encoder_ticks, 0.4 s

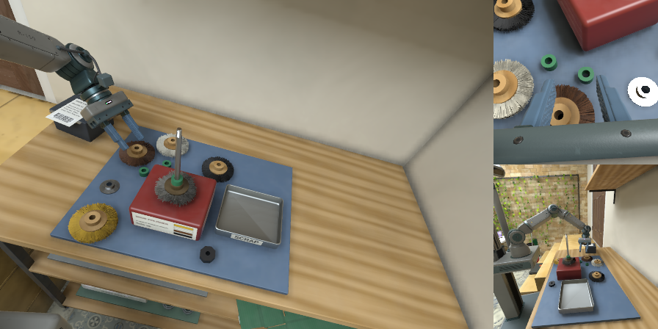R joints -25 58 -37 82 -12 71 -59, 582 -118 98, -36 -65 -67, -88 48 0, 44. Torso joints 503. Camera 51 -317 605, 70 -16 -70, -1 -98 22
1765,2705,1625,2976,1909,2853,1381,44,503

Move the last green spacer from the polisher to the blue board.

1689,2542,1571,3244,1805,2706,1375,44,503
